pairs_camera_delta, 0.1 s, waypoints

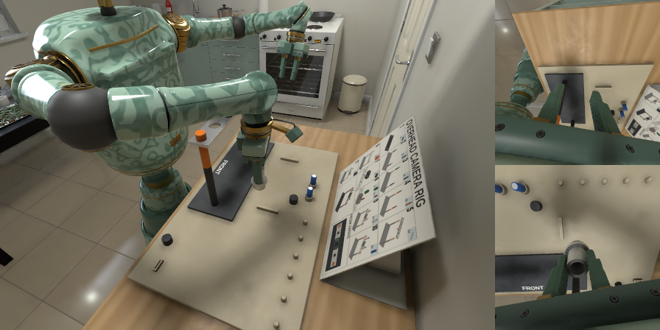R 29 20 629, 6 77 64, -19 64 -75, 27. L 157 -353 993, -16 90 41, 78 37 -51, 40. Base. Camera 632, -5 -76 -64

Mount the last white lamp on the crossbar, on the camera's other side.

R: position x=-35 y=-70 z=-8 rotation rx=-0.1 ry=-2.5 rz=-1.9 grip=-11 | L: position x=+0 y=+0 z=-1 | base forward=+1 left=+0 turn_left=+0.0
